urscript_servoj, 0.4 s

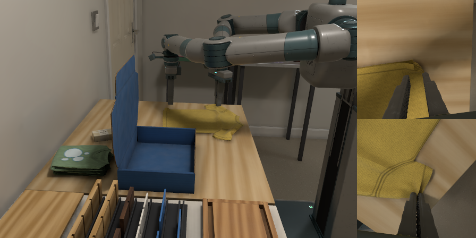R joints 83 42 -102 128 -105 80 -123, 458 -177 19, 0 0 -100, 51 -86 0, 3. L joints 82 -2 -88 61 82 -88 67, 679 -90 52, 0 0 -100, 8 -100 0, 26. Torso joints 698. Base. Camera 581 1382 557, 4 -93 -37, -100 -5 3
servoj([1.4440, 0.7382, -1.7748, 2.2308, -1.8343, 1.4035, -2.1517]) # right
rq_move(250) # right
servoj([1.4254, -0.0267, -1.5428, 1.0714, 1.4269, -1.5298, 1.1780]) # left
rq_move(204) # left
set_torso([0.698])
set_base([0.000, 0.000, 0.0000])

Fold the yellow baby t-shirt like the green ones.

rq_move(247) # right
servoj([1.3759, -0.0418, -1.5585, 1.0366, 1.3887, -1.4889, 1.1752]) # left
set_base([0.000, 0.000, -0.0003])
